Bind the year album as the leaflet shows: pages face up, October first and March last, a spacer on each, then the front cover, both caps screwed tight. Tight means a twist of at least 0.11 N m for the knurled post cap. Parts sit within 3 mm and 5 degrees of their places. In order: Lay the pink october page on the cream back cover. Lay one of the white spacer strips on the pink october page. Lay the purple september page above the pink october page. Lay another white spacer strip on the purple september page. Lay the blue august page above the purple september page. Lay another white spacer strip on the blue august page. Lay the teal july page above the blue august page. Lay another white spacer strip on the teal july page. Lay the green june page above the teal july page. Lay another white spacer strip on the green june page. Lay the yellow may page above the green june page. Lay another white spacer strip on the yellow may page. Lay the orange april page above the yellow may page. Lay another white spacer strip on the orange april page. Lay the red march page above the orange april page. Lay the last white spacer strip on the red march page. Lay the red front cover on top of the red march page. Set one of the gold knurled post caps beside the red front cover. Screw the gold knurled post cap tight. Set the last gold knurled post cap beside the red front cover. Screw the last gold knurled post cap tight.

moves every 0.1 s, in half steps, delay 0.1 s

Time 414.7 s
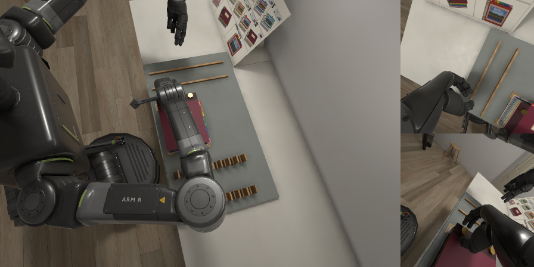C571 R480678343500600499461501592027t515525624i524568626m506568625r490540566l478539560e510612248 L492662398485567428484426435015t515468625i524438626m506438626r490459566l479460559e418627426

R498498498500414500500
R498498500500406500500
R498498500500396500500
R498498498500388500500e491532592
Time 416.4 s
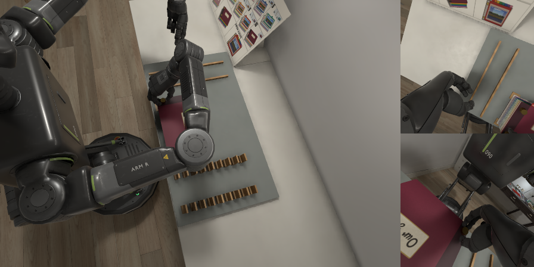C571 R480678343500600500408500462019t515529624i524562625m506563625r490540566l478539560e506627280 L492662398485567428484426435015t515468625i524438626m506438626r490459566l479460559e418627426

Ri500495500m500495500
R500498498500504500500t500503500i500500499m500495500
R500498498500522500500i499497499m500499499e505494486
R500498498500544498500t501508498i499495499m500497498r500500498l501501498
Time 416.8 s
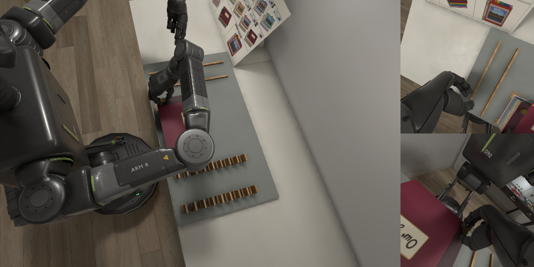C571 R479678343500600500407500464014t515531624i524560625m506560626r490540566l478539560e506627279 L492662398485567428484426435015t515468625i524438626m506438626r490459566l479460559e418627426

R500498498500576498500t501509497i499494498m500496497r500500497
R500498498502602500500i499494498m500496498l501501497e523498411
R500498498502614500500r500500497
R500496498502616500500t501509498i498494498r500500497l500500498e512474401
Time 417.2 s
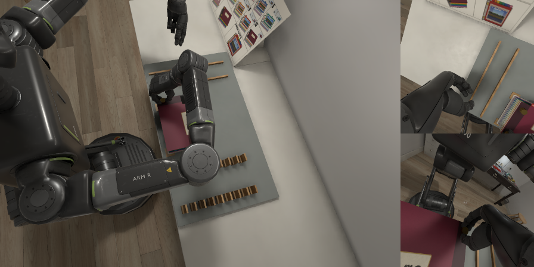C571 R480678343501600499402501520012t515533624i524560625m506559625r490540563l479540557e510625264 L492662398485567428484426435015t515468625i524438626m506438626r490459566l479460559e418627426

R500498498502610500500t502510497i498493498m500495498r500500497l500500498
R500496498502600500500t502511497i498492498r500500497l500500498e498438436
R498498498502588500500r500501497l500501498
R498498500502576500500m499495498r500501497l500501498e489424478
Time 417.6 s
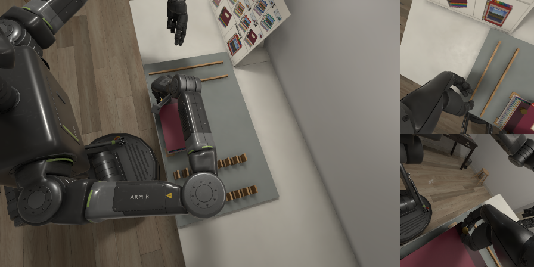C571 R480678343501600499441502581011t515533624i524559626m507559625r490540560l479540554e510614250 L492662398485567428484426435015t515468625i524438626m506438626r490459566l479460559e418627426

R498498498502570502500i499492497l500501498
R498498498500566502500e488450502
R498498498500568500500t502512496r500501499l500501498e498496504
R498498498500572500500e510542502
